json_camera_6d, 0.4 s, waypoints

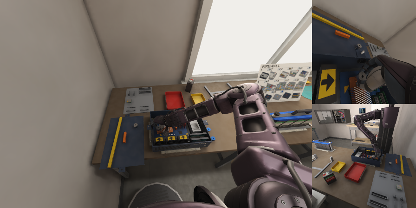R 15 148 671, 0 67 74, -78 -46 42, 18, tips 13 24 104, 20 55 105, 5 54 105, -8 35 48, -18 34 43. Base. Head -12 48. Camera 658, 0 -67 -74
{"arm": {"position": [0.015, 0.148, 0.671], "rotation": [-0.623, 0.582, -0.523, -0.782, -0.463, 0.417], "gripper": 0.018, "thumb": [0.013, 0.024, 0.104], "index": [0.020, 0.055, 0.105], "middle": [0.005, 0.054, 0.105], "ring": [-0.008, 0.035, 0.048], "little": [-0.018, 0.034, 0.043]}, "base": [0.000, 0.000, 0.000], "head": [-0.211, 0.837]}

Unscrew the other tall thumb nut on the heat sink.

{"arm": {"position": [0.014, 0.149, 0.671], "rotation": [-0.898, 0.329, -0.293, -0.440, -0.665, 0.603], "gripper": 0.026, "thumb": [0.013, 0.019, 0.105], "index": [0.020, 0.060, 0.105], "middle": [0.005, 0.058, 0.105], "ring": [-0.008, 0.035, 0.047], "little": [-0.018, 0.034, 0.043]}, "base": [0.000, 0.000, 0.000], "head": [-0.210, 0.837]}
